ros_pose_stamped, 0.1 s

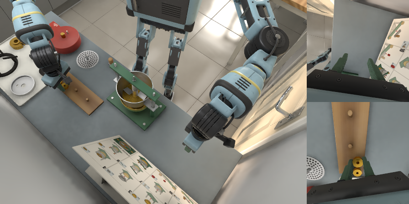R 501 -288 41, 0 0 -100, 100 -10 0, 27. L 593 307 153, 0 1 -100, 93 -36 0, 60. Base. Camera 832 217 884, -42 -11 -90, -32 95 3
right_pose: {position: {x: 0.5009, y: -0.2885, z: 0.0411}, orientation: {x: 0.741, y: 0.672, z: -0.001, w: 0.001}}
right_gripper: {position: 0.0272}
left_pose: {position: {x: 0.5934, y: 0.3071, z: 0.1534}, orientation: {x: -0.826, y: -0.564, z: -0.001, w: 0.002}}
left_gripper: {position: 0.0595}
base: {forward: 0.0000, left: 0.0000, turn_left: 0.000}

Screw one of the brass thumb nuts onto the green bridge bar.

right_pose: {position: {x: 0.5001, y: -0.2681, z: 0.0781}, orientation: {x: 0.711, y: 0.703, z: -0.001, w: 0.001}}
right_gripper: {position: 0.0001}
left_pose: {position: {x: 0.5932, y: 0.3073, z: 0.1533}, orientation: {x: -0.826, y: -0.564, z: -0.001, w: 0.002}}
